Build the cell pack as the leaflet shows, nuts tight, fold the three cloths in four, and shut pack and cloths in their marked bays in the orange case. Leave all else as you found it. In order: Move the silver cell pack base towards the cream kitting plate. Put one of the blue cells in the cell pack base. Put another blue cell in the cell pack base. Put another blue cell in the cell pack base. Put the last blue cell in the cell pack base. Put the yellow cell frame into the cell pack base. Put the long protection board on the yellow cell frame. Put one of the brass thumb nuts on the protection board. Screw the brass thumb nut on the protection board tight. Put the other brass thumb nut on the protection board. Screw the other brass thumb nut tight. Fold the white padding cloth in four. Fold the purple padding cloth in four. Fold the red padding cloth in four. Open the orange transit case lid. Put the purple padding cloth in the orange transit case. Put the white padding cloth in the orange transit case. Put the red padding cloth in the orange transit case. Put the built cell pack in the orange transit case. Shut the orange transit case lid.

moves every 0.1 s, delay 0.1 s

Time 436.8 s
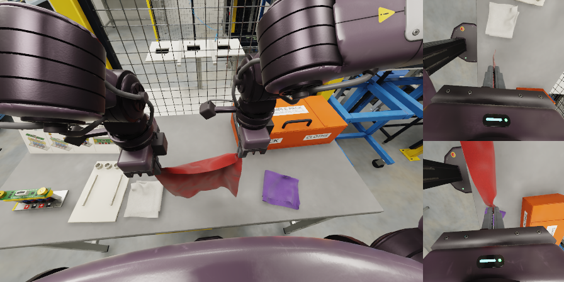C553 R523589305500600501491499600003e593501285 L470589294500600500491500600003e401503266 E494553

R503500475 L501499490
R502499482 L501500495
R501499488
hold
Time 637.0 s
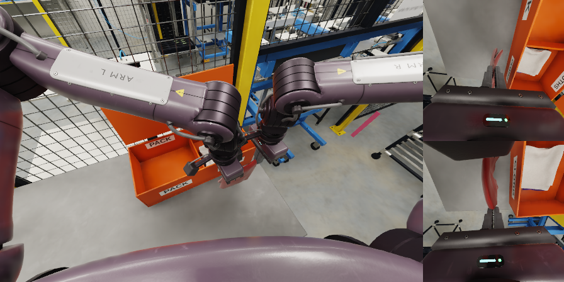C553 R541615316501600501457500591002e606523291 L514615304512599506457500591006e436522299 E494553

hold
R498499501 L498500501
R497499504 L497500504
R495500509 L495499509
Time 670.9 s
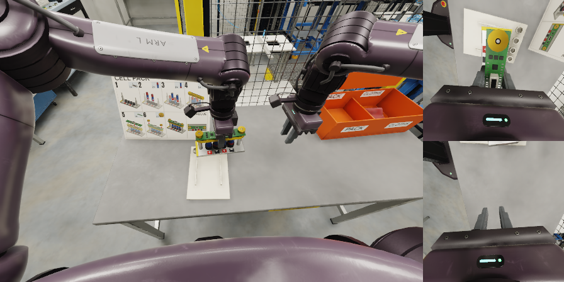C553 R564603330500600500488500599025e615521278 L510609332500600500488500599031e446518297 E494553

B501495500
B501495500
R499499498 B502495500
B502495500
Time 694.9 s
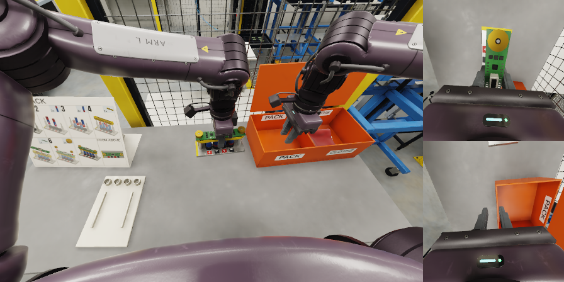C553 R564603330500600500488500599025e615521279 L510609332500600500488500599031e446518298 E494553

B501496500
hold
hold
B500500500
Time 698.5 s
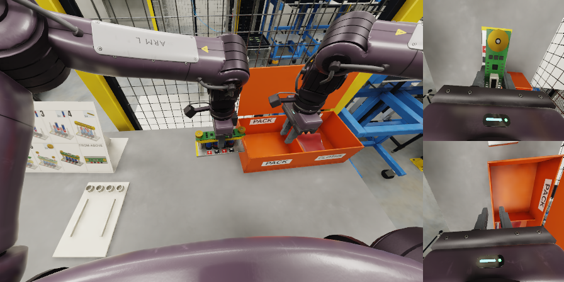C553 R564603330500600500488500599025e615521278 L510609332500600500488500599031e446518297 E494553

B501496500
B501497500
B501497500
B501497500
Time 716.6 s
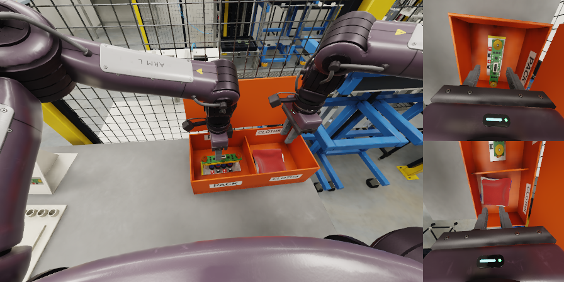C553 R564603330500600500488500599025e615521279 L506618329500600500489500599058e442523299 E494553

L467487483e469489490
L463493482
L461497482
L460498481
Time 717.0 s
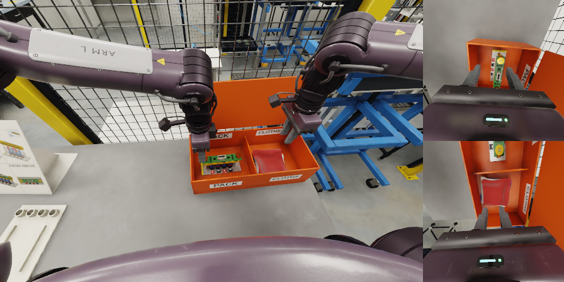C553 R564603330500600500488500599025e615521279 L492612322500600500489500599058e427518295 E494553

L460498481
L461498481e466498480
L461497481e467498477
L461497481e467501475
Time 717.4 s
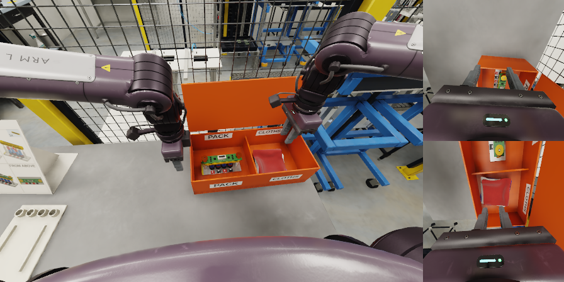C553 R564603330500600500488500599025e615521278 L473611313501600500489500599058e406517284 E494553

L461498481
L463498482
L469498485
L478498489
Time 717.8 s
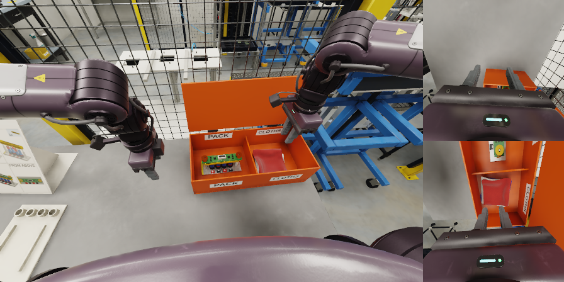C553 R564602330500600500488500599025e615521279 L457610306501600500489500599058e392519272 E494553

L487499493
hold
hold
hold
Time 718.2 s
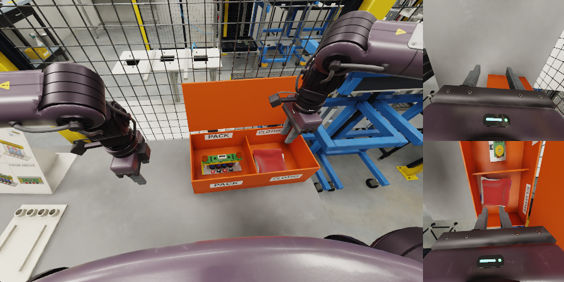C553 R564602331500600500488500599025e616521279 L452610304501600500489500599058e390521269 E494553

hold
hold
R497495500501500500500
R493489501
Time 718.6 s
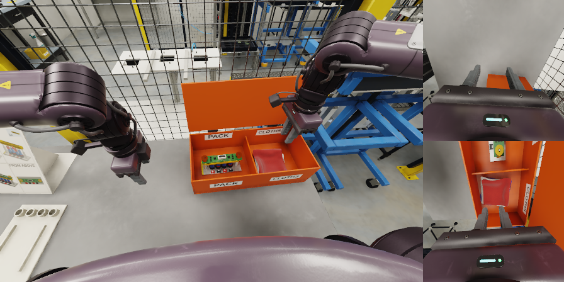C553 R564603331500600500488500599025e615521279 L452610304500600500489500599058e390520269 E494553

R487481504502500500500e490486504
R482475506503500500500e485478502
R479470507504501500500e483477502 L499500499
R478468508504501501500e482480503
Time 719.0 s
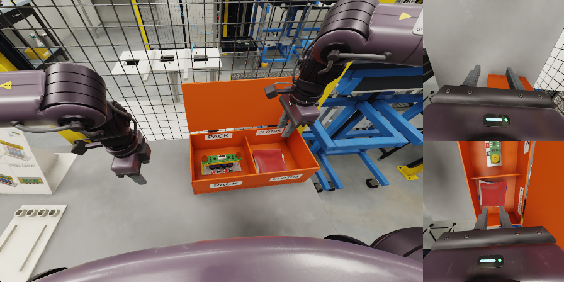C553 R559595333500600503488497599025e611515279 L452610304500600500489500599058e390520269 E494553

R478469511504500501500e479477502
R480470514504500501500e477477501
R482471518504500501500e478482504
R483472522505500501500e479486507
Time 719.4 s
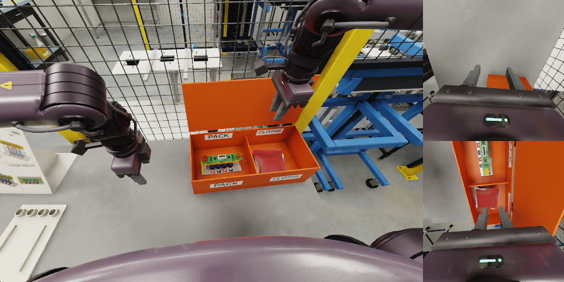C553 R550582338499600510489490599025e603505279 L452610304500600500489500599058e390520270 E494553

R484473524506500500500e478488507
R484473524505500500500e477489507
R485477524504500501500e477491509
R487482524503500501500
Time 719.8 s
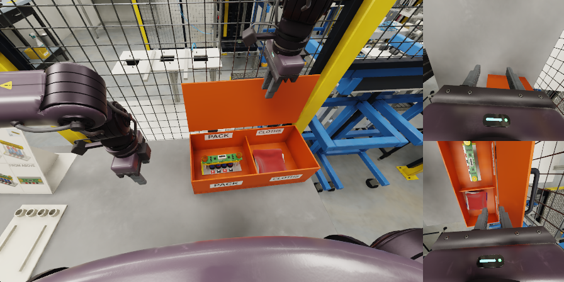C553 R541568350498598518489482598025e592498282 L452610304500600500489500599058e390520269 E494553

R491490524502500500500
R493496525
R495500525500500500500
R495501524499500500500
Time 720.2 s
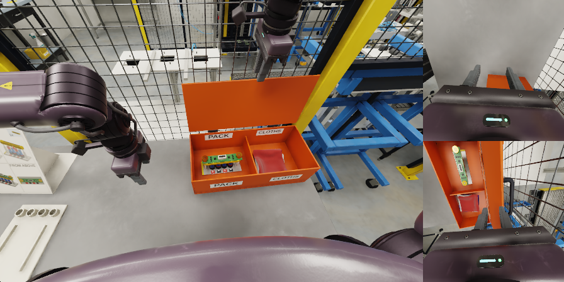C553 R538565360498598519489480597025e585498287 L452610304500600500489500599058e390521270 E494553

R495501522499500500500
R495500520
R497500514500500500500
R499500508
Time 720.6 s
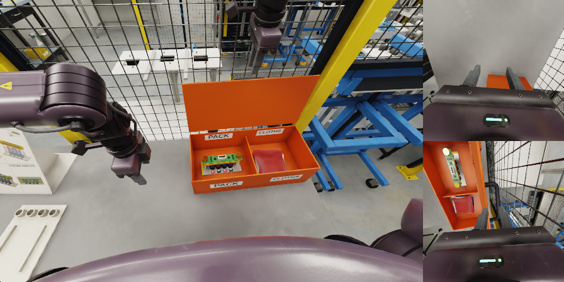C553 R535565371498598518489482598025e575500292 L452610304500600500489500599058e390520269 E494553

hold
hold
R501500499
hold
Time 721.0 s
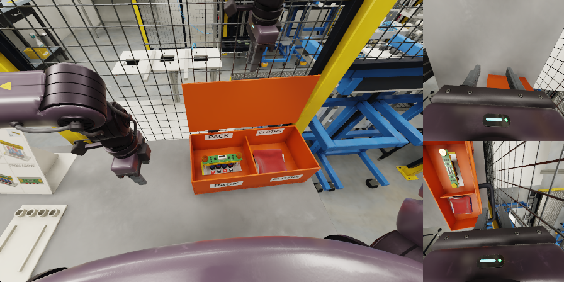C553 R535565373498598517489482598025e572500294 L452610304500600500489500599058e390520269 E494553

hold
R501501499
R501504499
R501507499499500500500
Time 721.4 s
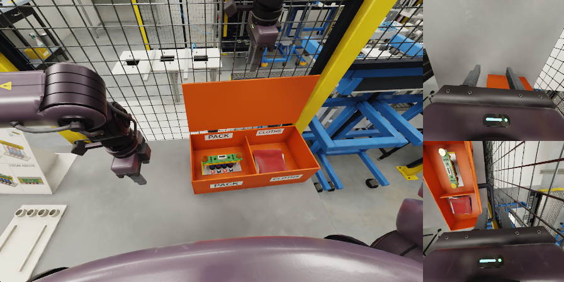C553 R535566374498598518489482598025e572500294 L452610304500600500489500599058e390520269 E494553

R500510500499500500497
R500513501
R500515501
R500515501499500500500
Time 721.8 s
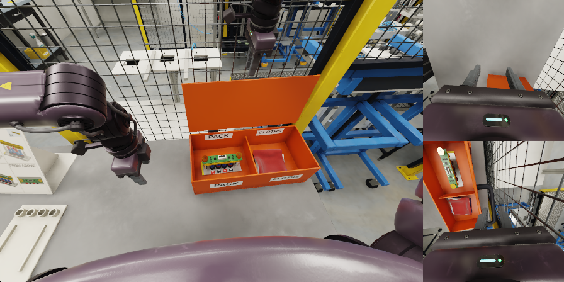C553 R535570375499599517489483598025e572502296 L452610304500600500489500599058e390520269 E494553

R501513501e495505505
R500511500
R500510499499500500500
R501510500
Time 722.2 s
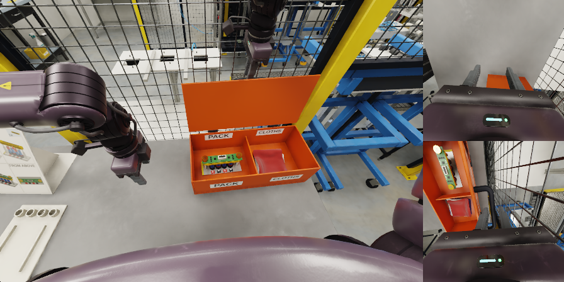C553 R535576375499599516489484598022e573504297 L452610304500600500489500599058e390520269 E494553

R501510500
R501508500
R500507499
R500505499
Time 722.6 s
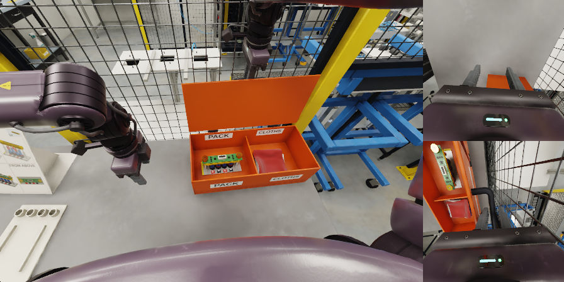C553 R535581376499599514489485598022e573506299 L452610304500600500489500599058e390520269 E494553

R501503499
R501501499499500500500
hold
hold
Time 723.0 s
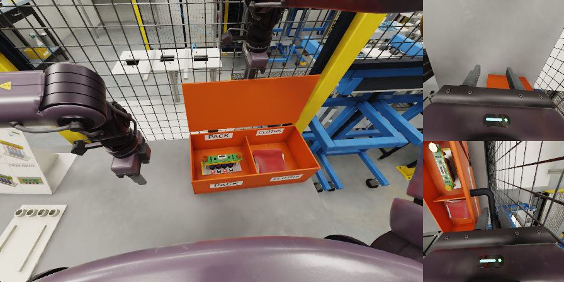C553 R535583376499599514489486598022e573507300 L452610304500600500489500599058e390520269 E494553

hold
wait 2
R502499498
hold
hold
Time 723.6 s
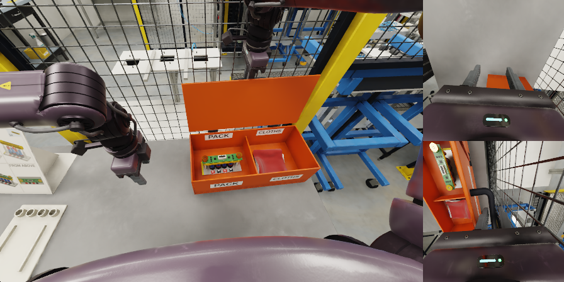C553 R535583376499599513489486598022e573507300 L452610304500600500489500599058e390520269 E494553

hold
R501499499501500500494
hold
R500499498500500500500
hold
